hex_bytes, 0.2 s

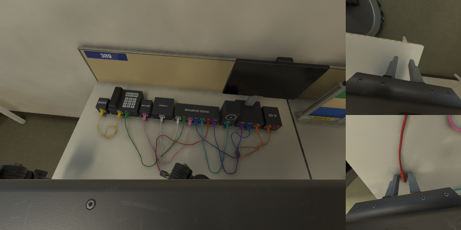R 63 816 95, 18 98 0, 5 0 100, 24. L -530 753 81, 0 100 1, -98 -1 18, 30. Base. Head 0 60. Camera 829, 0 87 50, 100 0 0

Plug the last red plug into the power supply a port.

8018008007FE7F0801FEF800800800800800800BAB800800800800800
